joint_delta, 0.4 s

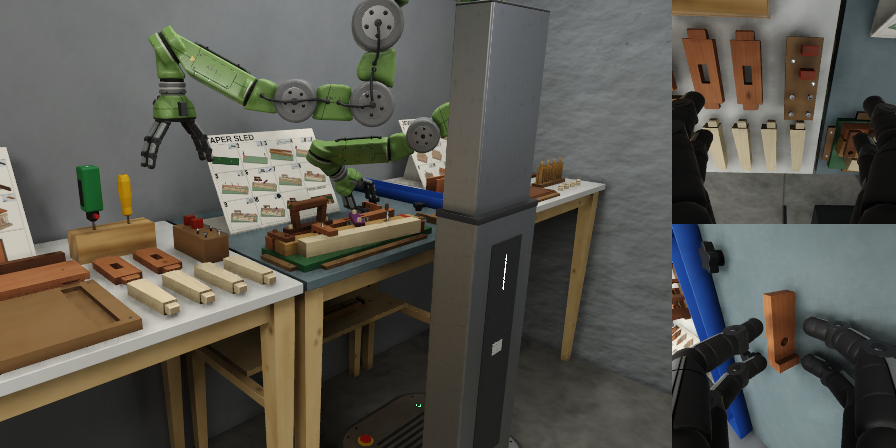R joints -37 -5 46 43 79 154 62, 401 -120 36, -9 -72 -69, 9 69 -72, 32, tips 18 -24 147, 18 24 146, -18 24 147, -18 -24 147. L joints 45 2 77 39 75 -165 120, 409 529 243, 0 0 -100, 0 -100 0, 126, tips 18 74 147, 18 -74 147, -18 -74 147, -18 74 147. Torso joints 820. Base. Camera -747 1103 436, 70 -66 -27, -69 -73 1

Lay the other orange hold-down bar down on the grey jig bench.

R560410526672624450478509t500496500i500505500m500505500r500495500 B500500500
